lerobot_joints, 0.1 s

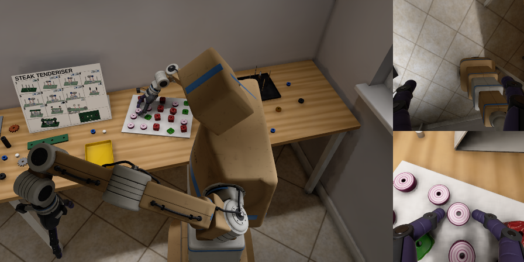R joints 9 36 41 52 -67 -34 95, 392 -582 27, 57 12 -81, 21 -98 0, 41, tips 0 -29 146, 0 28 147. L joints 130 1 -146 48 -84 64 -151, 483 256 421, 0 0 -100, 0 -100 0, 126, tips 0 75 146, 0 -74 147. Torso joints 591. Base. Camera 124 649 1336, -2 -64 -77, -100 2 1
{"right_j1.pos": 9.2, "right_j2.pos": 36.4, "right_j3.pos": 41.2, "right_j4.pos": 52.5, "right_j5.pos": -66.8, "right_j6.pos": -33.8, "right_j7.pos": 95.2, "right_grip.pos": 32, "right_thumb_x.pos": 0.0, "right_thumb_y.pos": -29.0, "right_thumb_z.pos": 145.9, "right_index_x.pos": 0.0, "right_index_y.pos": 28.3, "right_index_z.pos": 146.8, "left_j1.pos": 130.1, "left_j2.pos": 1.3, "left_j3.pos": -146.3, "left_j4.pos": 48.2, "left_j5.pos": -84.0, "left_j6.pos": 63.8, "left_j7.pos": -151.1, "left_grip.pos": 100, "left_thumb_x.pos": 0.0, "left_thumb_y.pos": 74.5, "left_thumb_z.pos": 146.0, "left_index_x.pos": 0.0, "left_index_y.pos": -74.1, "left_index_z.pos": 146.5, "t1.pos": 591.3, "forward.pos": 0.0, "left.pos": 0.0, "turn_left.pos": 0.0}

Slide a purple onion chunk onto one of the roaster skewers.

{"right_j1.pos": 9.2, "right_j2.pos": 36.4, "right_j3.pos": 41.0, "right_j4.pos": 52.2, "right_j5.pos": -66.4, "right_j6.pos": -33.6, "right_j7.pos": 94.8, "right_grip.pos": 32, "right_thumb_x.pos": 0.0, "right_thumb_y.pos": -29.0, "right_thumb_z.pos": 146.5, "right_index_x.pos": 0.0, "right_index_y.pos": 28.6, "right_index_z.pos": 146.9, "left_j1.pos": 130.0, "left_j2.pos": 1.3, "left_j3.pos": -146.3, "left_j4.pos": 48.2, "left_j5.pos": -84.0, "left_j6.pos": 63.8, "left_j7.pos": -151.1, "left_grip.pos": 100, "left_thumb_x.pos": 0.0, "left_thumb_y.pos": 74.5, "left_thumb_z.pos": 146.0, "left_index_x.pos": 0.0, "left_index_y.pos": -74.1, "left_index_z.pos": 146.5, "t1.pos": 591.3, "forward.pos": 0.0, "left.pos": -0.1, "turn_left.pos": 0.0}
